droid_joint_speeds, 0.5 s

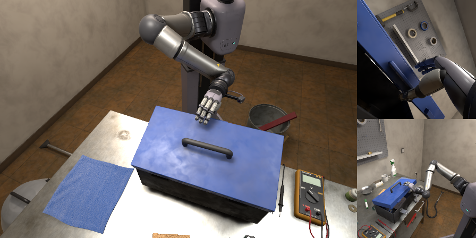R joints 129 53 32 128 -164 -108 119, 503 -312 207, 48 -65 -59, 45 -40 80, 69, tips 13 -3 105, 17 79 106, 3 80 105, -11 80 103. Torso joints 774. Camera 858 -530 693, -62 22 -75, 37 93 -3

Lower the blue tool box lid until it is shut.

[-0.07, -0.30, -0.22, -0.01, 0.16, -0.06, 0.42, 0.18, -0.001, 0.004, 0.000, 0.000, 0.000, 0.000, 0.000, 0.000, 0.000, 0.000, 0.000, 0.000, 0.000]
